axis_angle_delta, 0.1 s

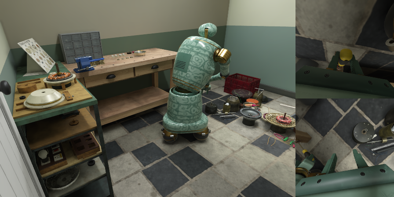R 483 158 321, 16 26 -95, 85 -53 0, 51. L 266 289 153, -5 45 -89, -100 -1 5, 32. Base. Camera -1197 -1228 1237, 48 77 -42, 84 -54 -5

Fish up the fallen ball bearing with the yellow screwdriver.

right position: 0.0 0.0 0.0
left position: 0.1 0.0 0.0; rotation: 0.95 0.05 -0.31 0.1; gripper: 2.3
